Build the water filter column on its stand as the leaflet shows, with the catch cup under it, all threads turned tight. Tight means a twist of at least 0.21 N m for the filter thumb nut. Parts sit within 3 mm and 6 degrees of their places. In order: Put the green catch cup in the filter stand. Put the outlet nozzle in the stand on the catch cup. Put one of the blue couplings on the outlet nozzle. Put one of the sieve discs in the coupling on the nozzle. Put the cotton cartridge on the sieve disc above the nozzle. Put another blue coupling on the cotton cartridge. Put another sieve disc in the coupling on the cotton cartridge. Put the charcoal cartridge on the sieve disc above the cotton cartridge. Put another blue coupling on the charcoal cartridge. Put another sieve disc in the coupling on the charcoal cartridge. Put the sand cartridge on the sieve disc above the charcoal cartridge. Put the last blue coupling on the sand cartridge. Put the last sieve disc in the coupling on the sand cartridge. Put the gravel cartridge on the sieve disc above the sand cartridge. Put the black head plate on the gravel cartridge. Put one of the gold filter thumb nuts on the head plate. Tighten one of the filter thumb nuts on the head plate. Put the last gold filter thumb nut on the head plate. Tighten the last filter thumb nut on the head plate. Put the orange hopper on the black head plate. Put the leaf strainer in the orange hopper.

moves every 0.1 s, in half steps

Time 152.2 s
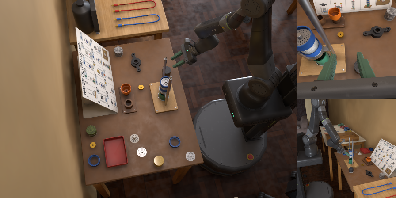C564 R539825465428569487482500598040e605696452

R499508503500500500505
R499522507500500500518
R496542515
R495556522498500501529
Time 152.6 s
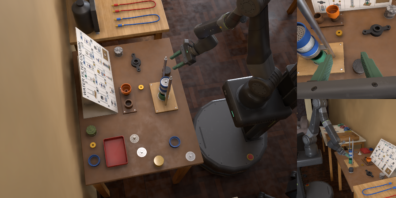C564 R539830467428569487482500598058e601699457

R493570528
R492578530
R493572528
R495560522
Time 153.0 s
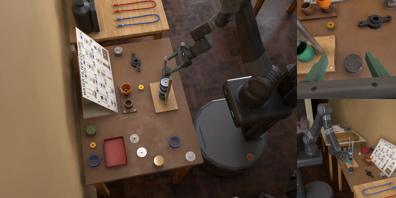C564 R537846474428568486481501598074e591713472

R497542517
R498526510
R500512504501498502500
hold
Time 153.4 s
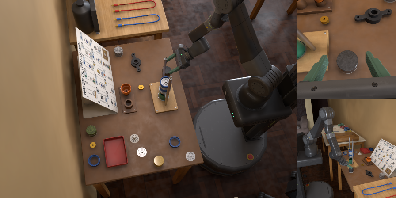C564 R536853476428568486481500598074e588719478

hold
hold
R498508496
R494520496
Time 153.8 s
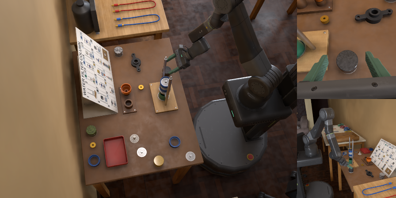C564 R536855476428568486481500598074e588720479

R489534496
R489542496502500499500
R492542497
R497536497
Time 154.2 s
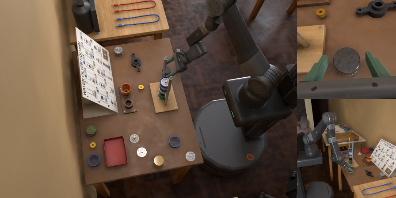C564 R533863476428568486481500598074e582728482

R499526498
R502516499500502500500
R502508499
R502500499500500500500
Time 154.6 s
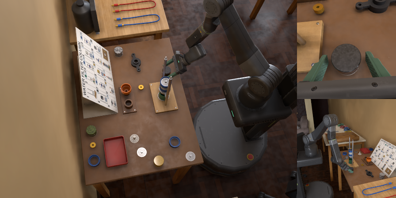C564 R533867476428568486481500598074e580732485

hold
R502498499500500500466
hold
R501500497
hold
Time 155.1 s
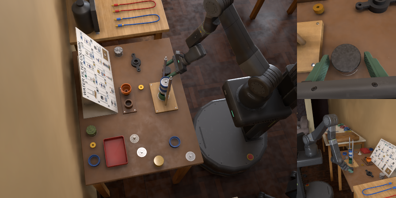C564 R533867476428568486481500598058e581732485

hold
hold
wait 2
R502486499
R501470497
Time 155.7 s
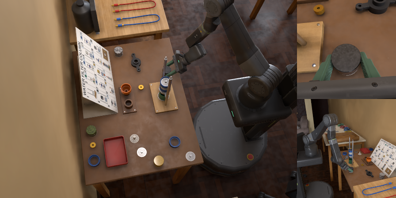C564 R533865476428568486481500598051e581731484

R506450489
R511434475
R517422461
R522416452
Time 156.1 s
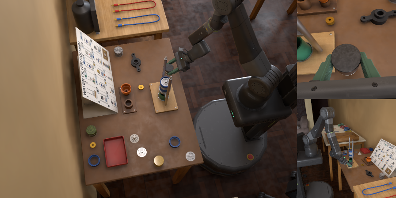C564 R536850470428569487481500598051e586718475

R526416446
R529418443
R531420442
R530422440
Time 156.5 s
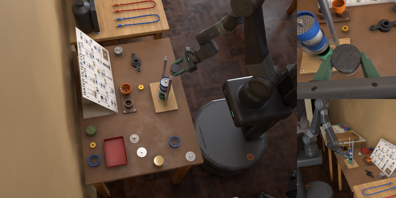C564 R542833458428569487482500598051e598701459

R525424436
R518428434
R506440436
R495456441
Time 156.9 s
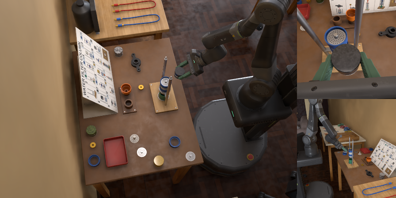C564 R545819444428569487481500598051e613690439

R489472457
R489486472
R493494485
hold
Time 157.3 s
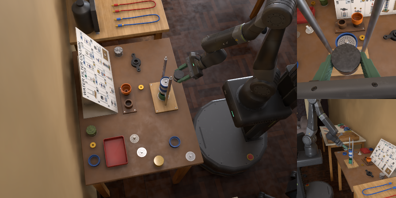C564 R543816439428569486481500598051e617688433

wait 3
R500500500
R498500501
hold
hold
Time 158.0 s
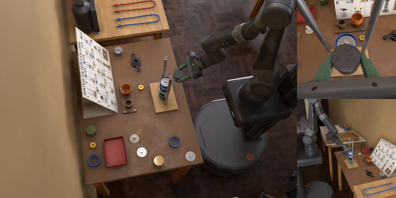C564 R543816439428569486481500598051e617688434

R502500499
hold
R500500500
R488498497
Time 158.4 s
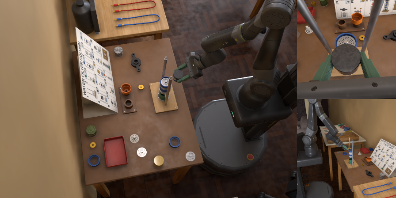C564 R543816439428569486481500598051e617688434

R472498493
R458500491
R449500490
R451500489
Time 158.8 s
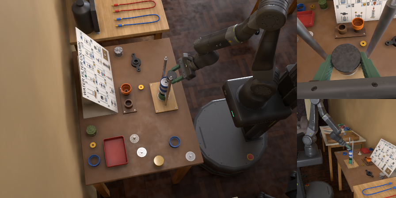C564 R533816437429569486481500598051e612689433

R461502492
R475504494
R488506497
R497506499
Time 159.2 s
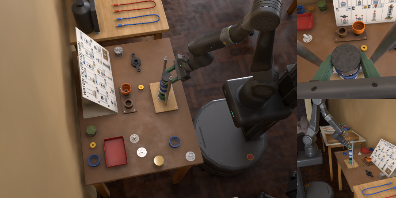C564 R528818436429569486481500598051e607691433

R502510499
R502516499
R502518499
R502514499
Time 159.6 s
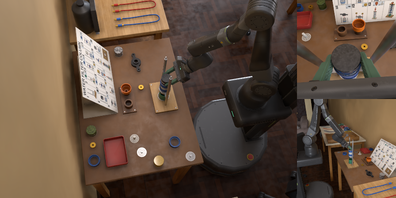C564 R528821436429569486481500598051e604693435

R502506499
R502502499
R502500499
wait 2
R502500499500500500510
R502500499500500500509
hold
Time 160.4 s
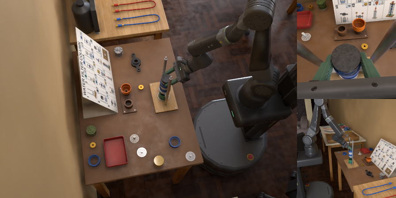C564 R528822436428568486481500598051e603693436

hold
hold
hold
R504494500
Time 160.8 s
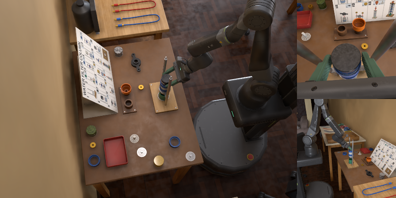C564 R528822436428569486481500598060e603693436

R514486502
R528476503500498500500
R538468502500496500500
R550472495500494500503
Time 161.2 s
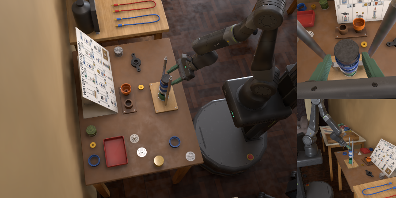C564 R534816437429568485479500598060e610690434

R559486480500488500500
R559502460500484500510
R553516443500484500500
R538528425500484500508
